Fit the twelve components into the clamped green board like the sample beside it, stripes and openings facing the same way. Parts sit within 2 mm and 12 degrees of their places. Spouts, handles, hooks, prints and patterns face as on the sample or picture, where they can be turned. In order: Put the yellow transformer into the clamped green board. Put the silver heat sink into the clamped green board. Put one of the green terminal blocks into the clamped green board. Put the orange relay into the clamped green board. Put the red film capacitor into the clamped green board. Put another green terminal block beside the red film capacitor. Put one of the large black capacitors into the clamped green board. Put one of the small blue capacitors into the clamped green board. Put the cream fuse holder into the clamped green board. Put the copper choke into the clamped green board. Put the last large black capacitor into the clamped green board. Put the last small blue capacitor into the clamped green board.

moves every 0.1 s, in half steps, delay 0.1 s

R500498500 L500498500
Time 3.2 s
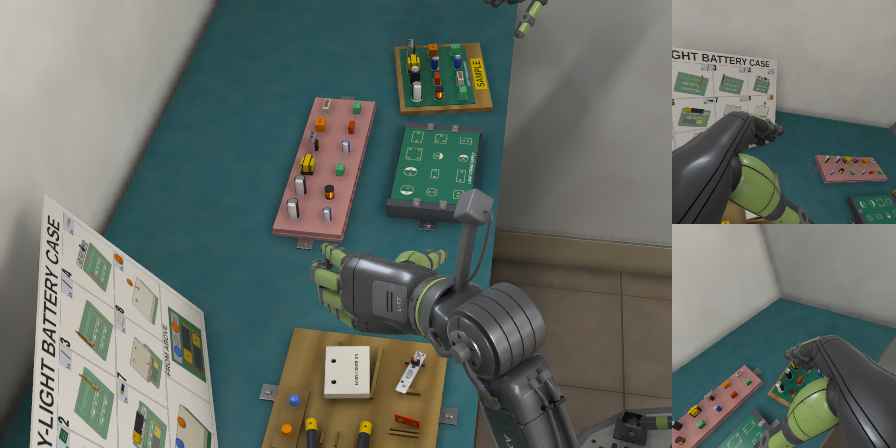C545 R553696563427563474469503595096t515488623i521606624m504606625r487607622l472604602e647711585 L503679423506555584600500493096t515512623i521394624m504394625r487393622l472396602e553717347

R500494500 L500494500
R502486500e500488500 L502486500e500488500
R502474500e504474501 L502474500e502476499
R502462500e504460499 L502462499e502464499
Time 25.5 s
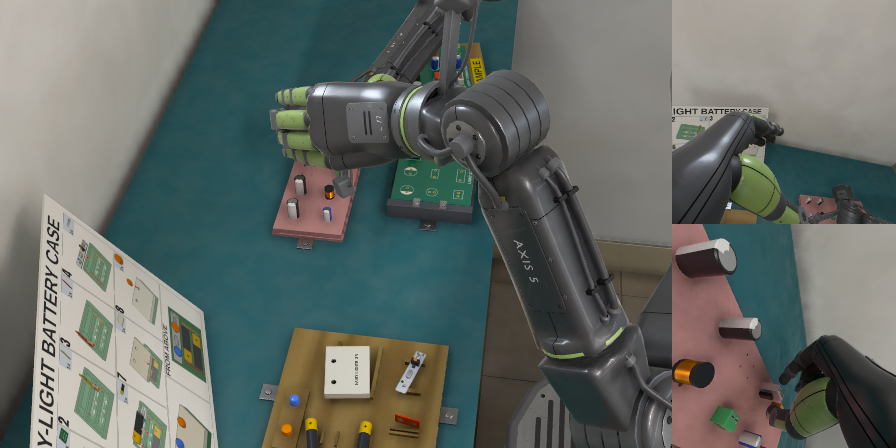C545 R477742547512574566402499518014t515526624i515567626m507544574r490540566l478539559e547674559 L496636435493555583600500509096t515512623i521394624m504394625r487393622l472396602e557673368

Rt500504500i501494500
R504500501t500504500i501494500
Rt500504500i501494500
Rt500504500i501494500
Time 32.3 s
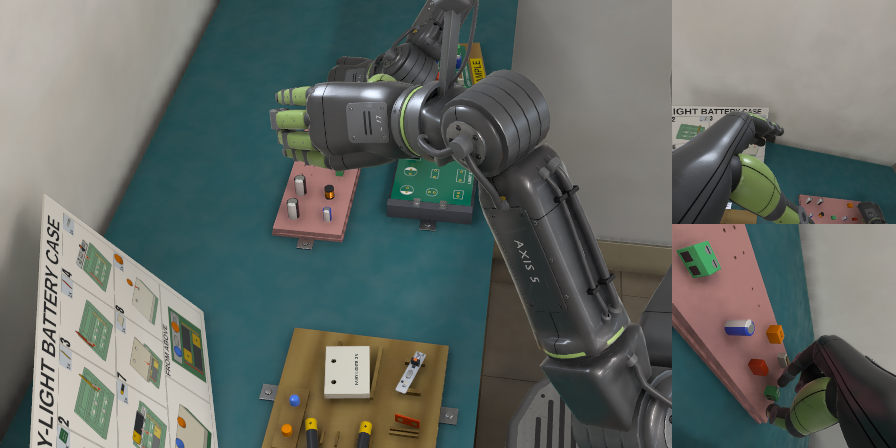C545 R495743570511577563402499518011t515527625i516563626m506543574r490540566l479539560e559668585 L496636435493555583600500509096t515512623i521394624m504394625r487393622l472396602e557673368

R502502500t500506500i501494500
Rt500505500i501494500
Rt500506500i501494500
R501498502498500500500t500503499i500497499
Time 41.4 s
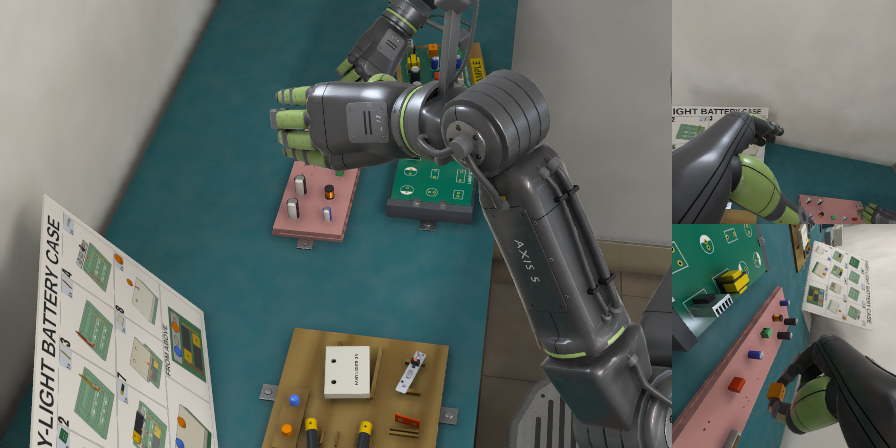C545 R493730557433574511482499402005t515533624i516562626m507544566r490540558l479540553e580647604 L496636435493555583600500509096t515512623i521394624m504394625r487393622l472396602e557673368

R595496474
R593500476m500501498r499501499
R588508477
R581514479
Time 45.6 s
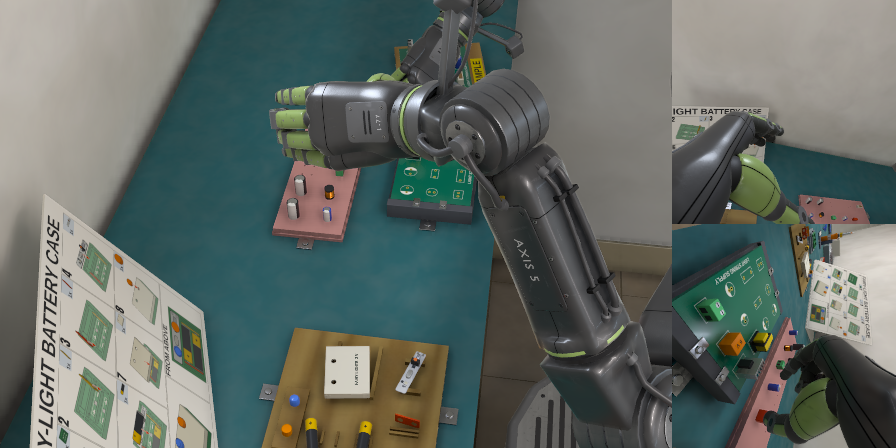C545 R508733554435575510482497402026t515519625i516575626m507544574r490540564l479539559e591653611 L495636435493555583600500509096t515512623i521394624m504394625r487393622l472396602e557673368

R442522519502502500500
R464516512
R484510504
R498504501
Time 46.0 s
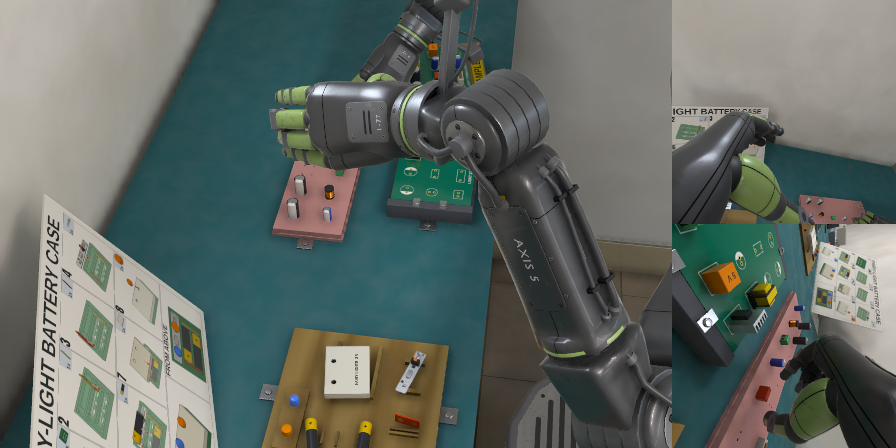C545 R496738558435575511481498402026t515519625i516575626m507544574r490540566l479539559e581655606 L495636435493555583600500509096t515512623i521394624m504394625r487393622l472396602e557673368

hold
hold
hold
R500504502500498500500t500506500i499493500
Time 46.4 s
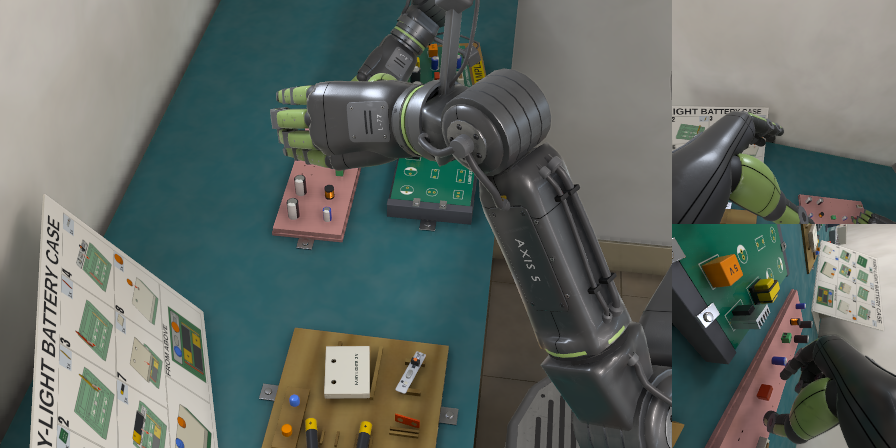C545 R495739558435575512481498402026t515519625i516575626m507544574r490540566l479539559e580656606 L496636435493555583600500509096t515512623i521394624m504394625r487393622l472396602e557673368

R496510501
R496514499500498500500t500506500i500493500
R496514499502498500500t500505500i501492500
R500512502t500505500i501492500
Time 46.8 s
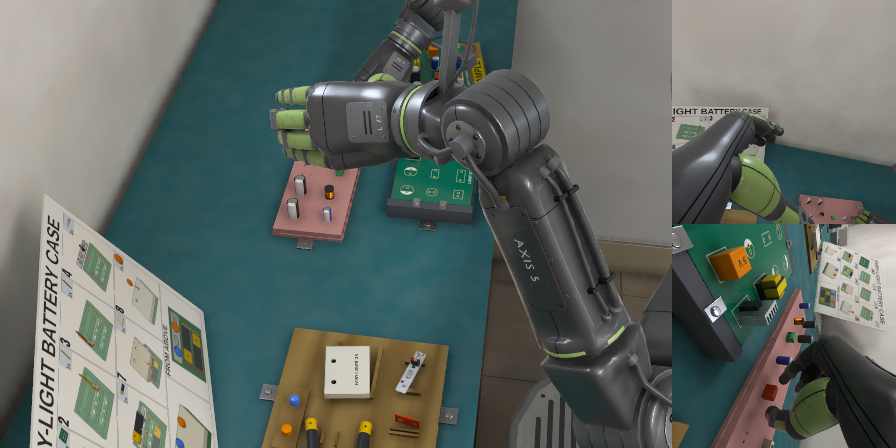C545 R493742558435575511482499402016t515525625i515568626m507544574r490540566l479539559e579657605 L496636435493555583600500509096t515512623i521394624m504394625r487393622l472396602e557673368

R501508502t500505500i501492500
Rt500505500i501492500
R502500500t500505500i500497499
Rt500505500
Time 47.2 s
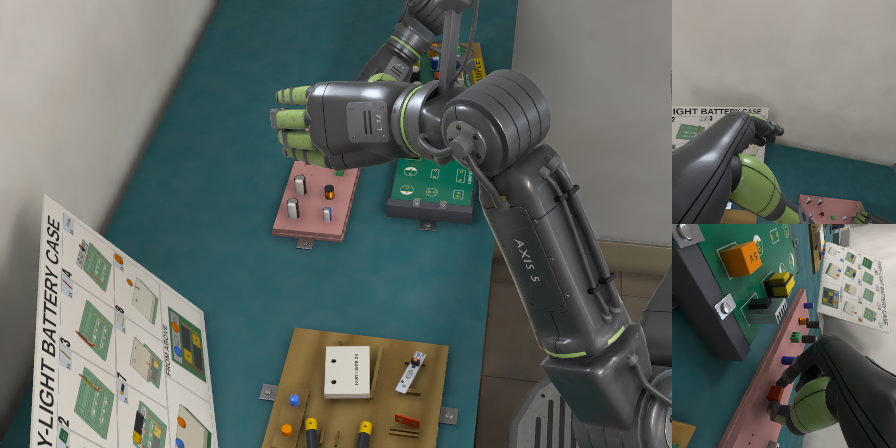C545 R493743558435575511482499402007t515530625i516561627m507544574r490540566l479539559e579659605 L496636435493555583600500509096t515512623i521394624m504394625r487393622l472396602e557673368

Rt500504499i501492498
Rt501508497i502487496m500500497r500501498l500500498
R502498500t501508497i502485496r500500497l501500497
R501492502t501509497i502487496m500500497
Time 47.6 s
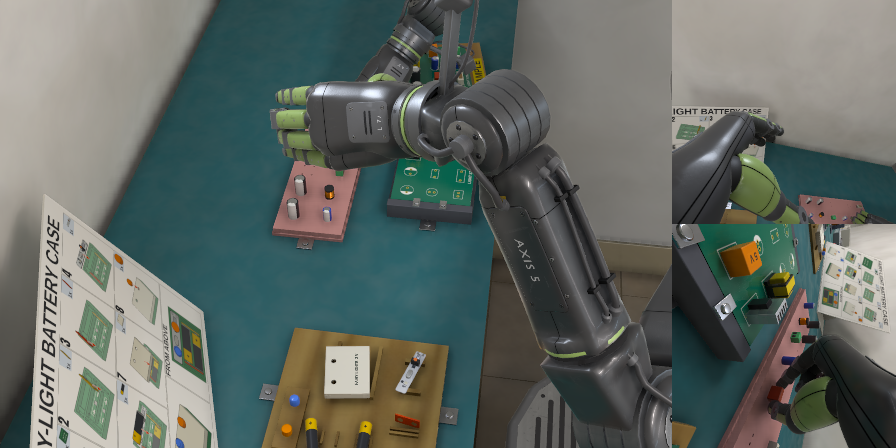C545 R493743558435575511482499402006t515531625i516559626m507544573r490540565l479539558e579659605 L496636435493555583600500509096t515512623i521394624m504394625r487393622l472396602e557673368

R503482503m500500497r500500497l501501497
R504470501m500500497r500500497
R507458496m500500497l500500498
R522452479m500500497r500500497l500500498
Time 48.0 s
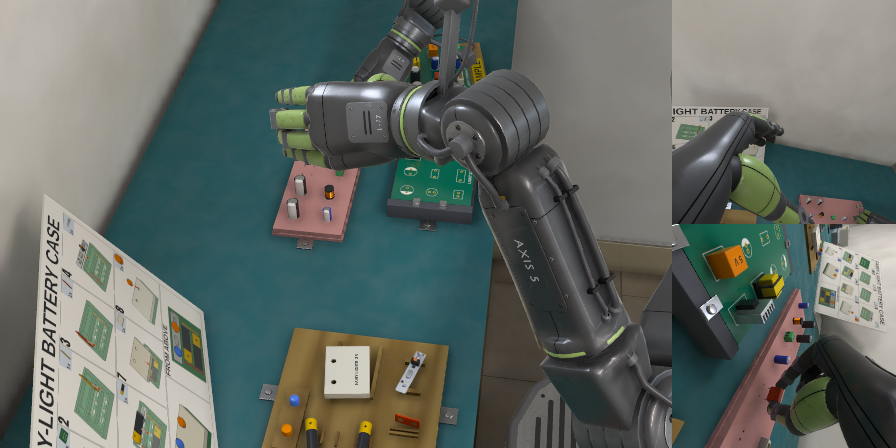C545 R494739558435575511482499402006t515530624i516558626m507544569r490540561l479540555e579656605 L496636435493555583600500509096t515512623i521394624m504394625r487393622l472396602e557673368

R538448464
R553454451m500500497r500501497l500501498
R562466441
R570486433m500500497l500501498
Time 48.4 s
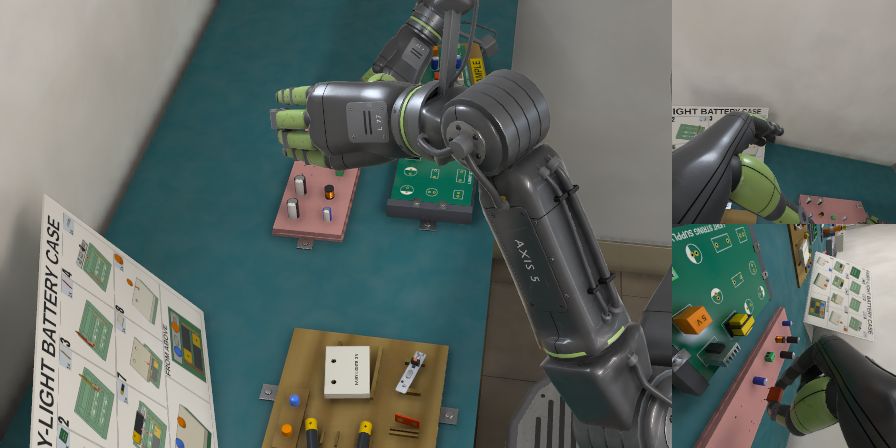C545 R502730550435575511482499402006t515530624i516558626m507544566r490541558l479540553e583649607 L496636435493555583600500509096t515512623i521394624m504394625r487393622l472396602e557673368

R573502430i501489497r499501499
R571518431e506556508
R567530436498500500500m500501499r500501499l500501499e499560504
R557534446e498562500
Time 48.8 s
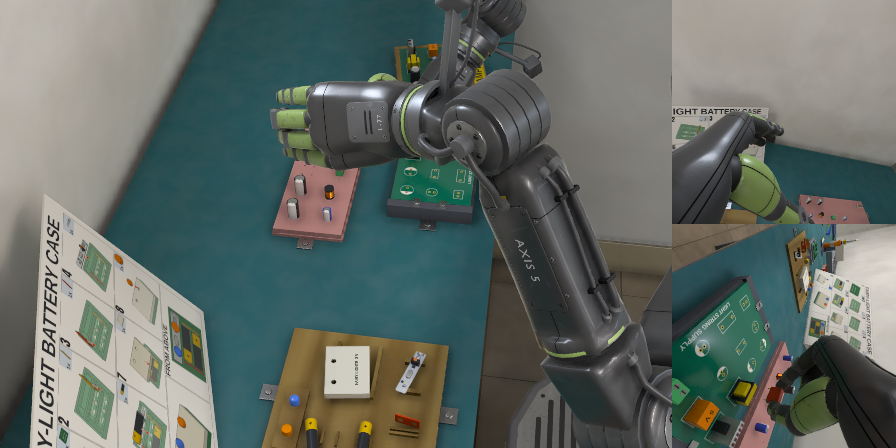C545 R517732535435575511482500402006t515530624i516558626m507544564r490542557l478541551e587657610 L496636435493555583600500509096t515512623i521394624m504394625r487393622l472396602e557673368

R546530458e495550497
R529522474r499501499e495534495
R515516489e497522495
R505506497e497506497
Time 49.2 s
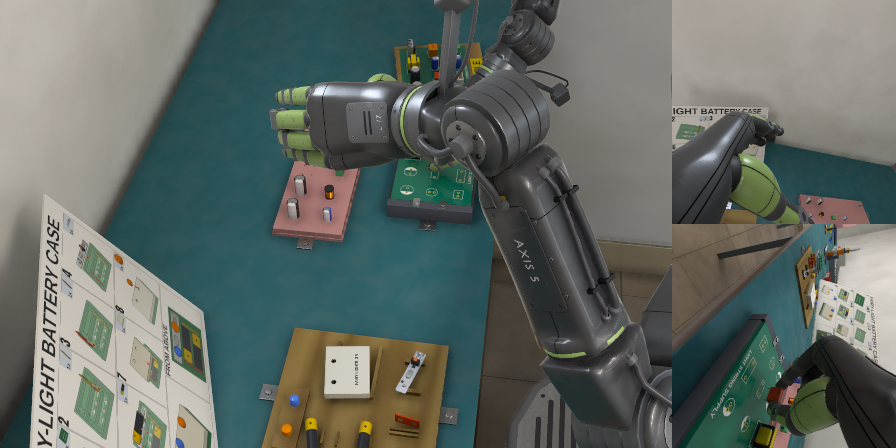C545 R525738527435575511482499402006t515530624i516558626m507545563r490542556l478542551e586668609 L496636435493555583600500509096t515512623i521394624m504394625r487393622l472396602e557673368

R502502500
R501498502500500502500
hold
R502498500
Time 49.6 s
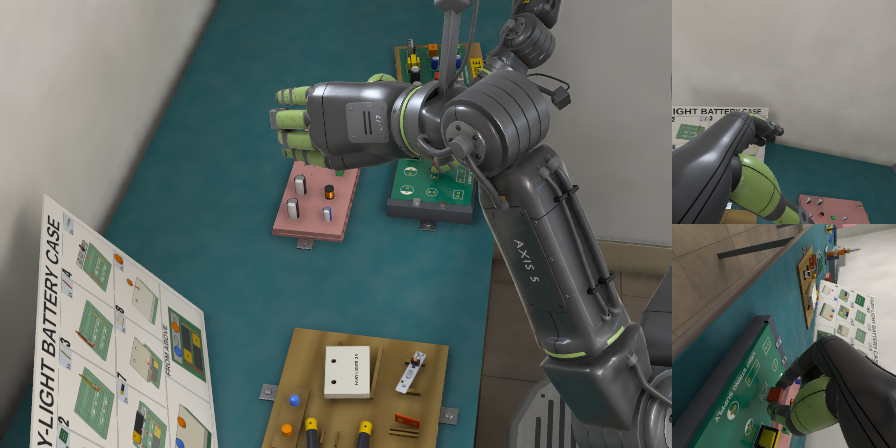C545 R526739527435575511482499402007t515530624i516558626m507545563r489543556l478542550e586669609 L496636435493555583600500509096t515512623i521394624m504394625r487393622l472396602e557673368

hold
R500498500498498500500
R500500500497498497500
R500500500497498497500
R502500499496496499500
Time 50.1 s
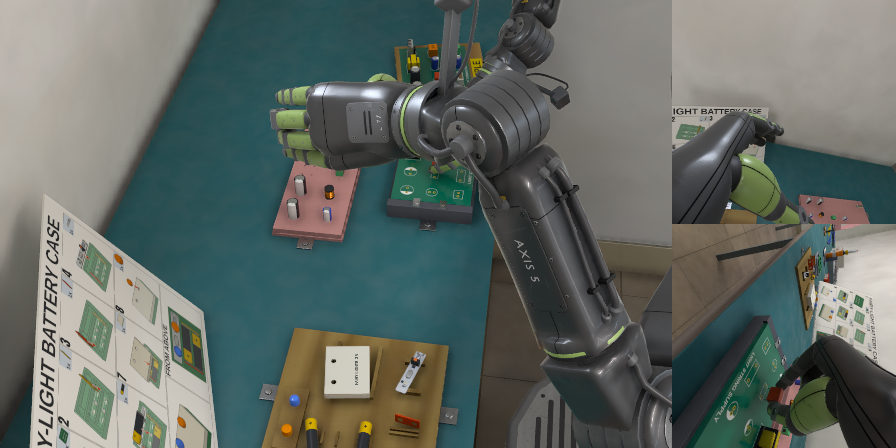C545 R525739527435576510483498402007t515530624i516558626m507545563r489543556l478542550e586669609 L496636435493555583600500509096t515512623i521394624m504394625r487393622l472396602e557673368

R502502499
R502504500
R502504500
R502504500
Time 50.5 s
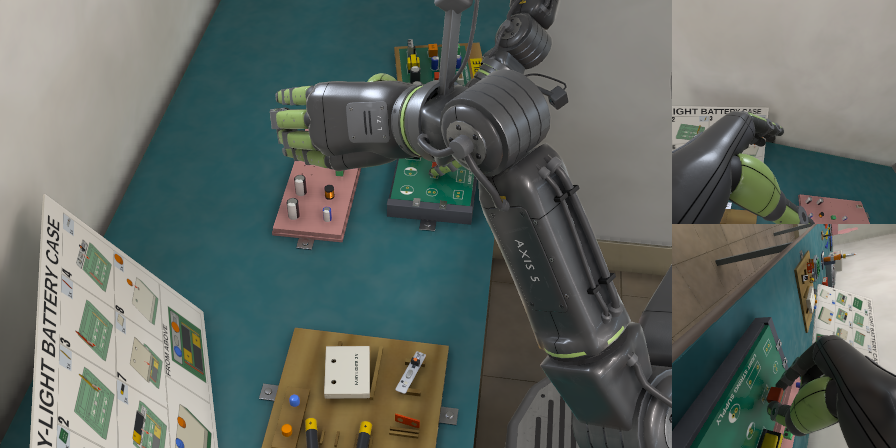C545 R525740527436576507485496401007t515530624i516558626m507545563r489543556l478542550e587669609 L496636435493555583600500509096t515512623i521394624m504394625r487393622l472396602e557673368

R502506500
R502506500
hold
hold
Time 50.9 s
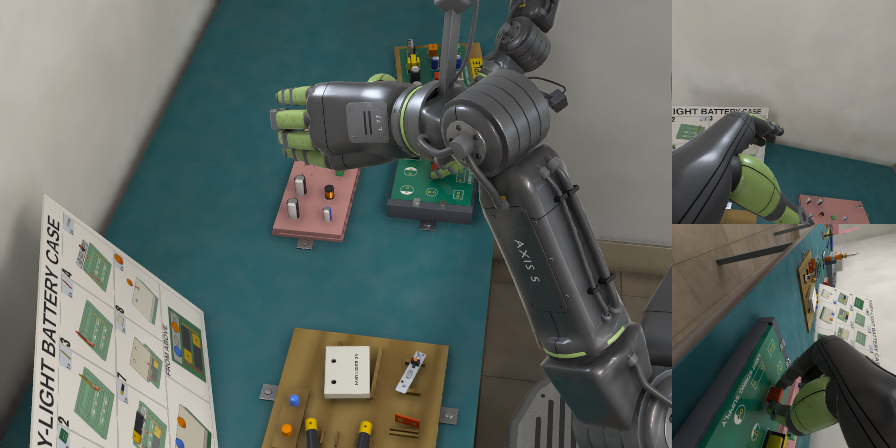C545 R525741527436576507484496401006t515530624i516558626m507545563r489543556l478542550e587670609 L496636435493555583600500509096t515512623i521394624m504394625r487393622l472396602e557673368

R502498500t501508498i501492497
Rt500503499i500497499
Rt500499500i500501500
R502496500t500497500i500503500
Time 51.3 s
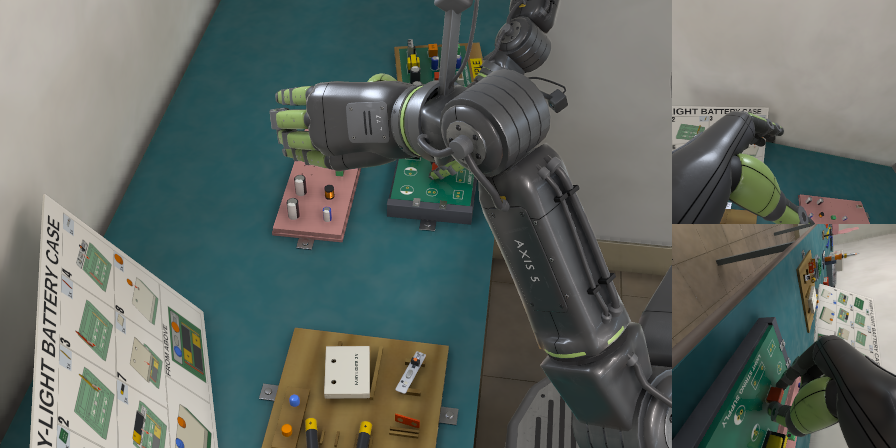C545 R525741527436576507484496401007t514529624i516559626m507545563r489543556l478542550e587670609 L496636435493555583600500509096t515512623i521394624m504394625r487393622l472396602e557673368

R502492500t500495500i499505500
R500486502t500485500i499518499m500498503r500500503l500498504
R498478501t500489500i499515499m500499504r500499504l500499503
R491474502t501496500i500509499m499499508r501498507l501498506
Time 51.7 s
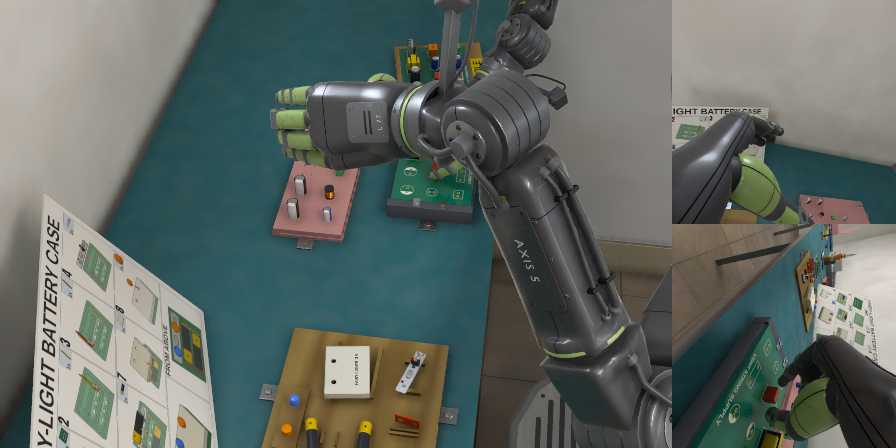C545 R525740527436576507484496401016t514523625i515565626m507545564r489543556l478541551e587669609 L496636435493555583600500509096t515512623i521394624m504394625r487393622l472396602e557673368

R469474507m499499507r500499504l501499502
R448478512502502500500m500500506r500501504l501498503
R428488515r500500502l501499503
R416498516502502500500r500500502
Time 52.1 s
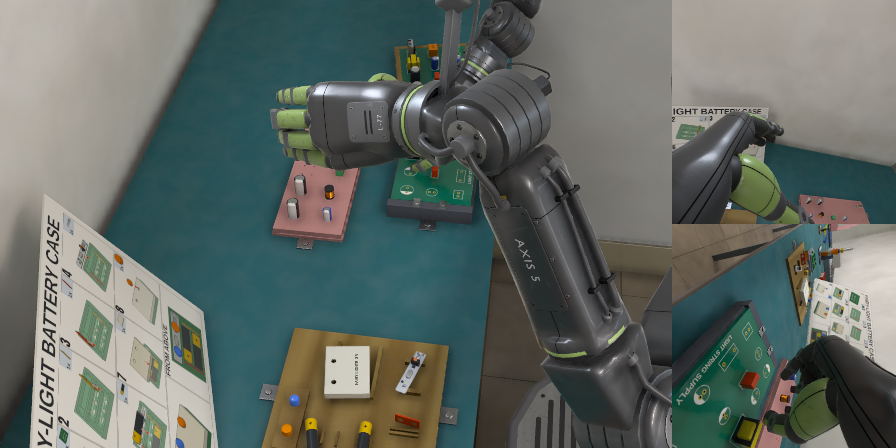C545 R517734528435576508484497401025t515519625i515575625m506543573r490542563l479539556e584664608 L496636435493555583600500509096t515512623i521394624m504394625r487393622l472396602e557673368

R409506517502504500500m500500501
R411512517501504502500r500500501l500500501
R422516516501502502500r500499501
R439518514501502502500
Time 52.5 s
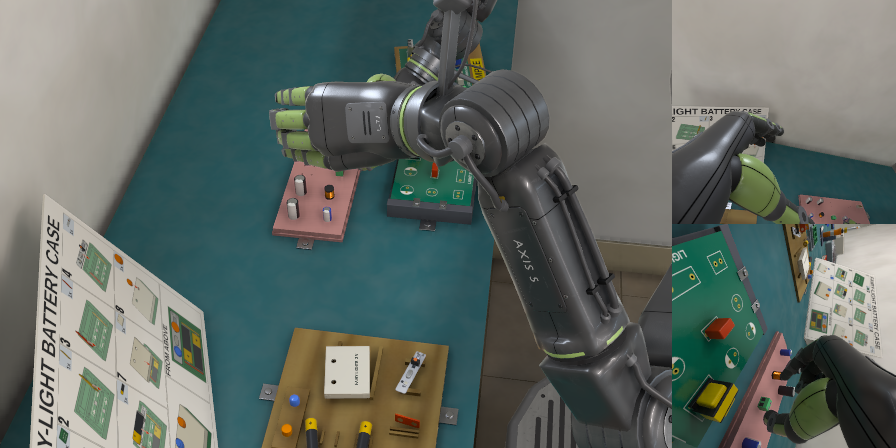C545 R497736531435576511481498402025t515519625i515574625m507543574r490541565l479538559e574660601 L495636435493555583600500509096t515512623i521394624m504394625r487393622l472396602e557673368

R463514509r500499501l500501501
R486510505
R498504501
hold
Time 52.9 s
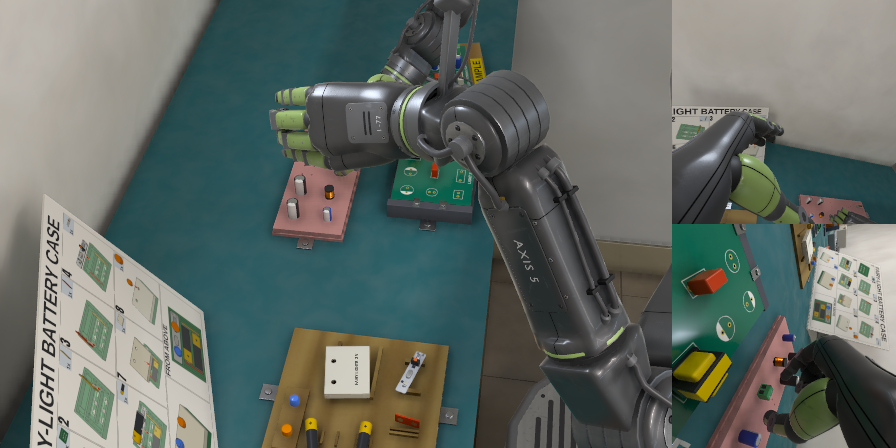C545 R490740533435575511481498402025t515519625i515574625m507543574r490540566l478539560e569662597 L496636435493555583600500509096t515512623i521394624m504394625r487393622l472396602e557673368

hold
hold
R500502502t500505500i500495500
R496508501
R496512499500498500500t500505500i500495500
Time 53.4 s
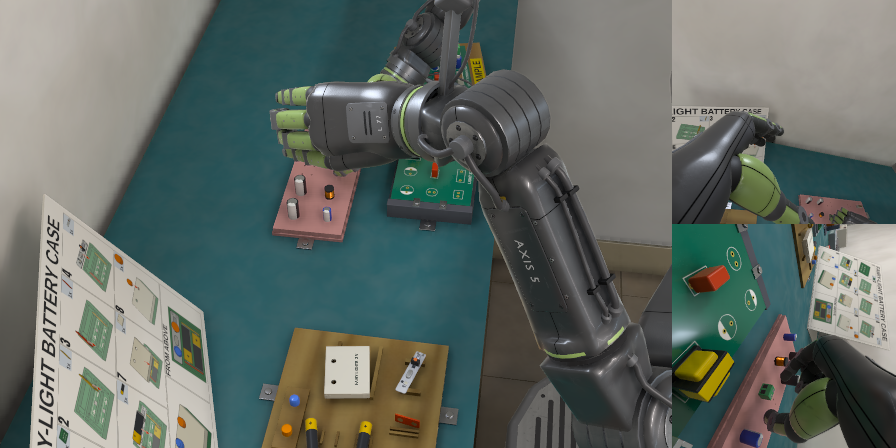C545 R489740533435575511481498402023t515520625i515574625m507543574r490540566l478539560e569662597 L496636435493555583600500509096t515512623i521394624m504394625r487393622l472396602e557673368

R498514500t500505500i500495500
R500512502t500505500i500495500
R502508500t500505500i500495500
Rt499505500i500495500
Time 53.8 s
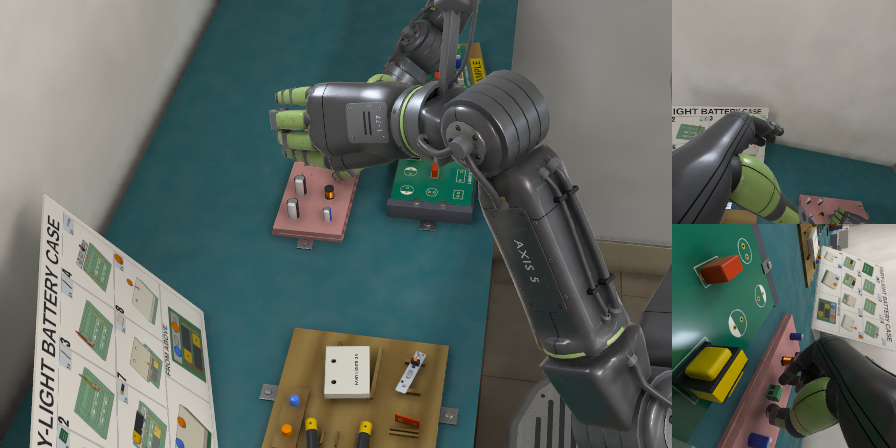C545 R488743533435575511482498402012t515527625i515566626m507543574r490540566l478539560e568665596 L496636435493555583600500509096t515512623i521394624m504394625r487393622l472396602e557673368

Rt499505500i500495500
Rt500505500i501494500
Rt500505500i501494500
Rt500501499i500498499
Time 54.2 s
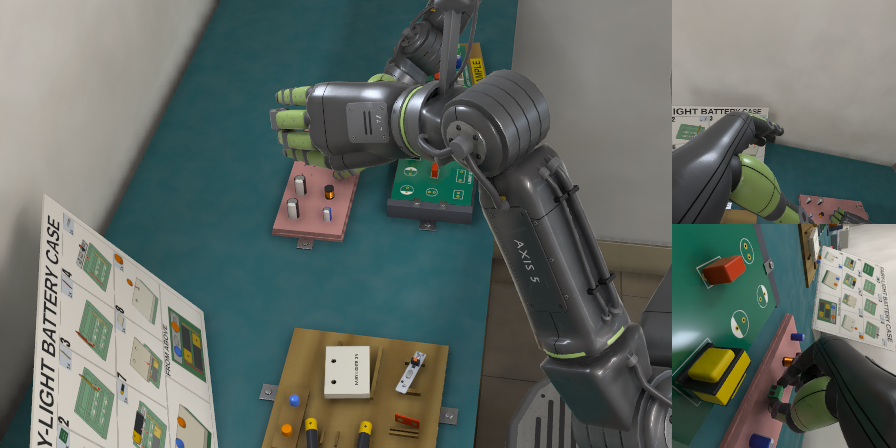C545 R488744533435575511482498402005t515532625i516561626m507543574r490540566l478539560e568665596 L496636435493555583600500509096t515512623i521394624m504394625r487393622l472396602e557673368

Rt501505498i501495498m500500499r500500499l500500499
R501492502t501510497i501491497m500500497r500500497l501500497
R501484502
R506474500t501509498m500500497r500500497
